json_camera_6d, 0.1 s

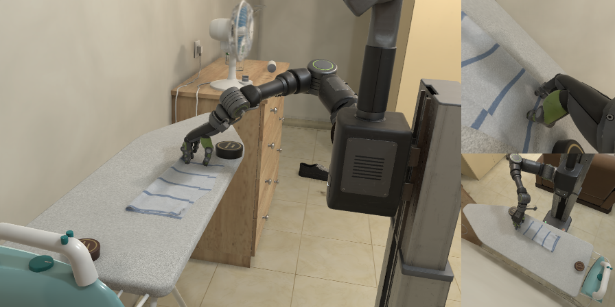R -99 19 1364, -2 92 38, -94 -14 30, 40, tips 16 24 113, 24 77 114, 6 83 114, -11 79 112, -27 76 99. Camera 1418, 4 -93 -37
{"arm": {"position": [-0.099, 0.019, 1.364], "rotation": [-0.328, 0.356, -0.875, -0.945, -0.139, 0.297], "gripper": 0.040, "thumb": [0.016, 0.024, 0.113], "index": [0.024, 0.077, 0.114], "middle": [0.006, 0.083, 0.114], "ring": [-0.011, 0.079, 0.112], "little": [-0.027, 0.076, 0.099]}}

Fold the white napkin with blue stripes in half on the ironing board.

{"arm": {"position": [-0.095, 0.021, 1.365], "rotation": [-0.327, 0.355, -0.876, -0.945, -0.137, 0.297], "gripper": 0.057, "thumb": [0.016, 0.013, 0.113], "index": [0.024, 0.087, 0.113], "middle": [0.006, 0.090, 0.114], "ring": [-0.011, 0.089, 0.111], "little": [-0.028, 0.086, 0.096]}}
